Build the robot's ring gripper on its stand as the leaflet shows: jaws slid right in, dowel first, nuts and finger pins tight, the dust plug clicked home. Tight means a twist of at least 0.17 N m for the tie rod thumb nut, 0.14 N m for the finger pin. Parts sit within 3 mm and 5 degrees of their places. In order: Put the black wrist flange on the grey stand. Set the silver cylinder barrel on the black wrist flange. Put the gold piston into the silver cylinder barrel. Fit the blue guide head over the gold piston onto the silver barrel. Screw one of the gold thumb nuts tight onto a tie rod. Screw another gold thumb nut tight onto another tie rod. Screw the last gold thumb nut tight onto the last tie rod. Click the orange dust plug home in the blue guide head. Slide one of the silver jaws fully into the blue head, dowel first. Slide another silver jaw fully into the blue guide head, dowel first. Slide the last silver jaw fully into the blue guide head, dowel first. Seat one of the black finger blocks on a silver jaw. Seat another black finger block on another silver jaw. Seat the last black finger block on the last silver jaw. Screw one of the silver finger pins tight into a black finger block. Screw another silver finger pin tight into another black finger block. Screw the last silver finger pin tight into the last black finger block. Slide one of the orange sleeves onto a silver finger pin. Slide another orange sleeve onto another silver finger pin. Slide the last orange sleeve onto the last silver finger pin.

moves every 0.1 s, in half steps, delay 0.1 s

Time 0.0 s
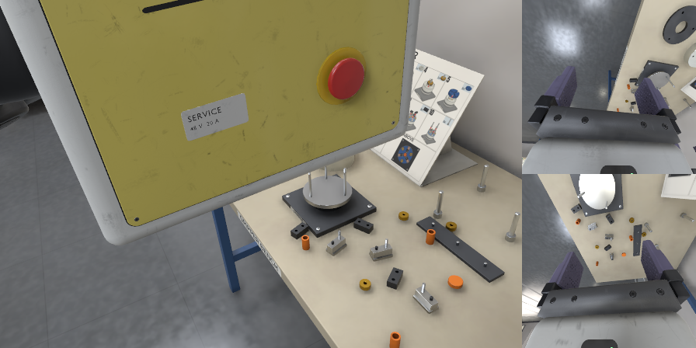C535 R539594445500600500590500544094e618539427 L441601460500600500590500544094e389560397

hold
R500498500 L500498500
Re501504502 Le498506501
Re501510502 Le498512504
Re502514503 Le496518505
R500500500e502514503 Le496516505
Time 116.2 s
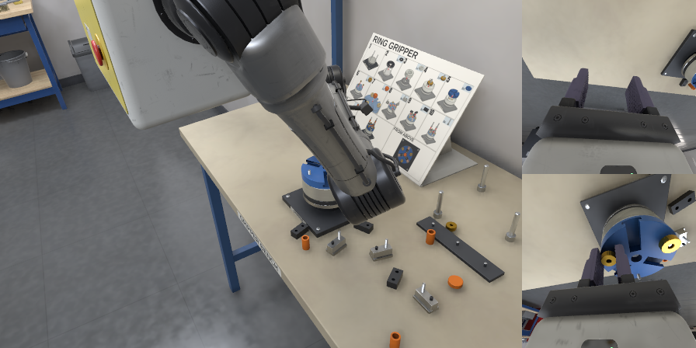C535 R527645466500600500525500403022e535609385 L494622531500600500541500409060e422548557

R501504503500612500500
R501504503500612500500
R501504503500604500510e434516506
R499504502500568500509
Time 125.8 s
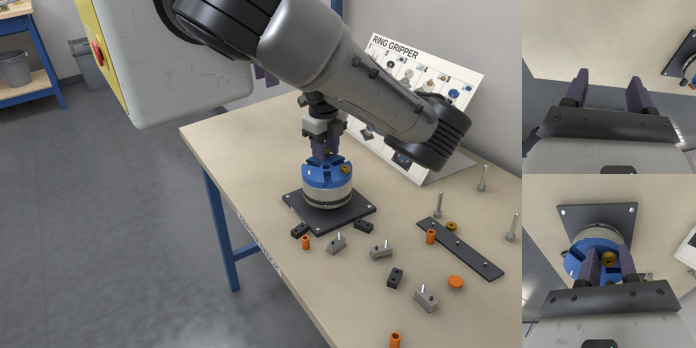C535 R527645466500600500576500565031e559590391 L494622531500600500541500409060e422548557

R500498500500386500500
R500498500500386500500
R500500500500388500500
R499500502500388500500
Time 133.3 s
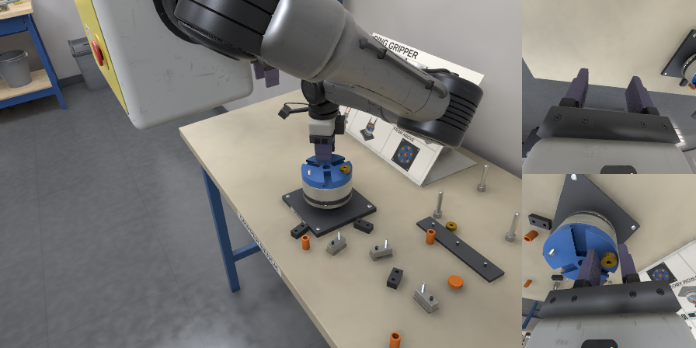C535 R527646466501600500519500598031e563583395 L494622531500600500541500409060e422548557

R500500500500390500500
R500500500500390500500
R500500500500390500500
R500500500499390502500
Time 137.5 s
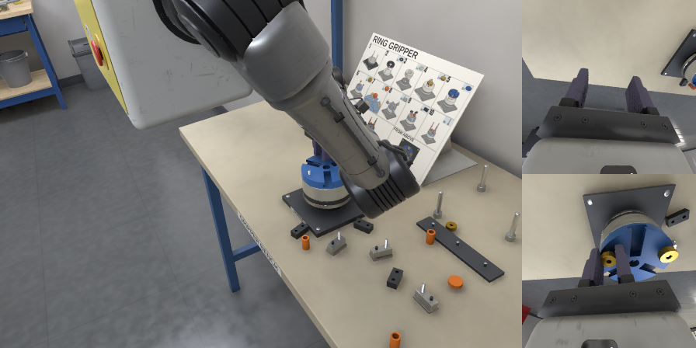C535 R527646466499600500543500410022e538608385 L494622531500600500541500409060e422548557

R501502503500610500500
R501502503500604500510
R502502501501568498509
R500502500501528498500
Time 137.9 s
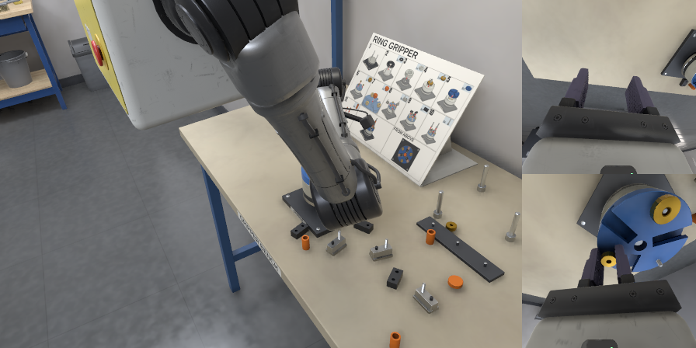C535 R527646466500600500468500405022e525613386 L494622531500600500541500409060e422548557

hold
R499498502
hold
hold
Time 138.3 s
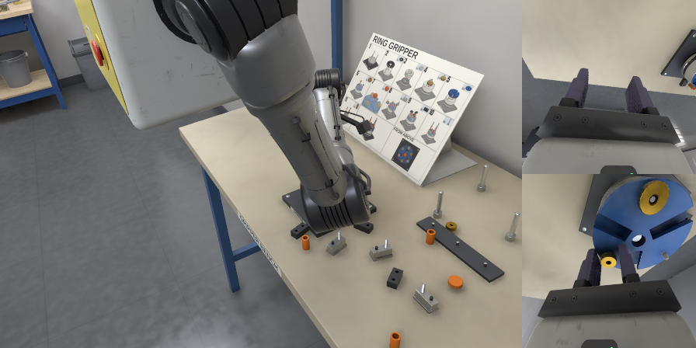C535 R527646466500600500456500410031e522614386 L494622531500600500541500409060e422548557

hold
hold
R500500500500454500500e536488496
R500500500500408500500
R503500499500386500500
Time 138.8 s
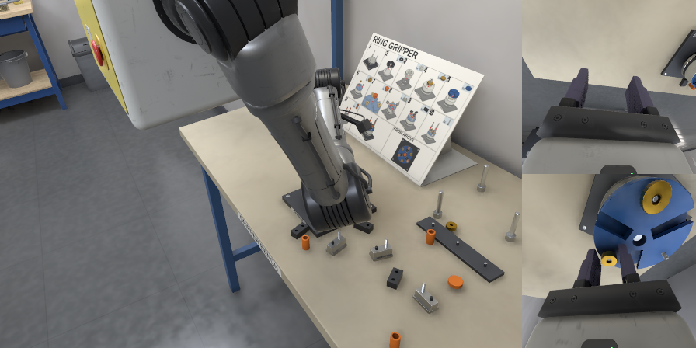C535 R527646466500600500467500406031e525614386 L494622531500600500541500409060e422548557

R500500500499384502500
R500500500499386502500
R502500501499388502500e564462507
R501500498500386500500
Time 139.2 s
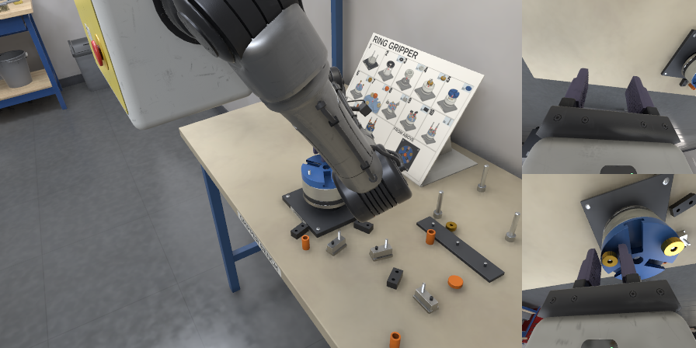C535 R527646466500600500546500411031e538607386 L494622531500600500541500409060e422548557

R500500500500386500500
R500500500499386502500
R500500500499388502500
R500500500500388500500
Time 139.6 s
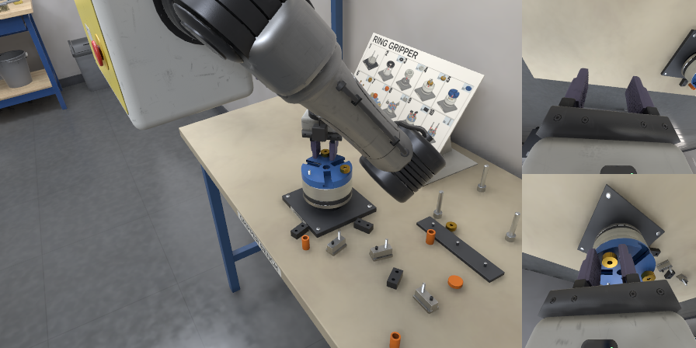C535 R527646466500600500596500473031e550599388 L494622531500600500541500409060e422548557

R500500500500386500500
R500498500499386502500e541452521
R502498501499386502500
R502500501500388500500
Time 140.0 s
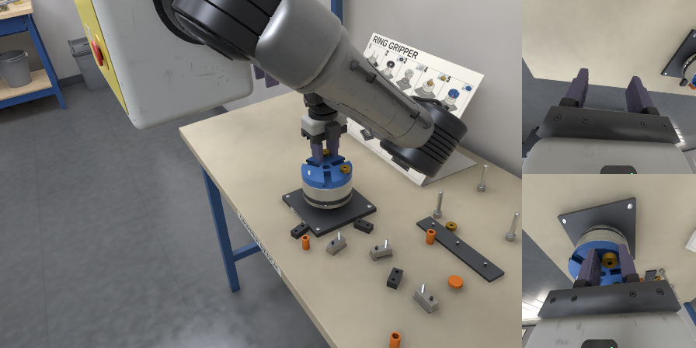C535 R527646466500600500585500552031e558591391 L494622531500600500541500409060e422548557

R500500500500386500500
R498500499500386500500
R500498500500386500500
R500500500500388500500
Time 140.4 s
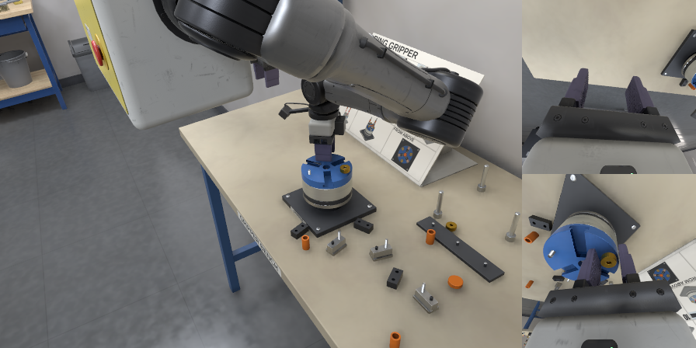C535 R527646466501600500520500598031e564582396 L494622531500600500541500409060e422548557

R500500500500386500500
R500500500500386500500
R500498500500386500500
R500498500499388502500
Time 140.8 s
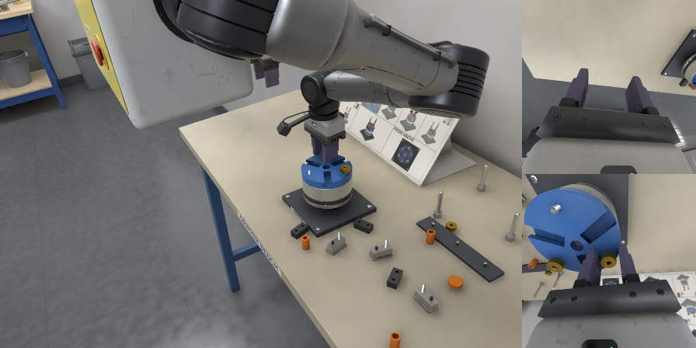C535 R527646466501600500443500582031e568573401 L494622531500600500541500409060e422548557

R500500500499388502500
R500500500500386500500e508456529
R500500500500386500500
R499498502500386500500
